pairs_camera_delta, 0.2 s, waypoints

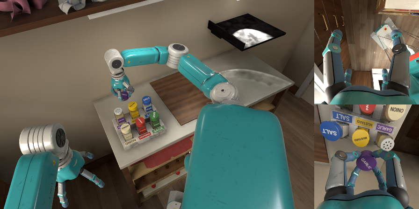R -166 -46 979, 6 66 75, -99 -3 10, 39, tips 0 -26 122, 26 0 122, 0 27 123, -27 0 123. L -231 218 584, 5 66 75, 27 -73 63, 126, tips 0 73 123, 73 0 123, 0 -73 123, -73 0 123. Base. Camera 1659, -5 -66 -75

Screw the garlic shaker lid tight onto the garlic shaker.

R: position x=-20 y=+26 z=-25 rotation rx=-0.6 ry=-9.1 rz=-10.3 grip=-15 thumb thumb_x=+0 thumb_y=+20 thumb_z=-10 index index_x=-31 index_y=+0 index_z=-18 middle middle_x=+0 middle_y=-31 middle_z=-17 ring ring_x=+32 ring_y=+0 ring_z=-17 | L: position x=+0 y=+0 z=+1 | base forward=+0 left=+0 turn_left=+0.0
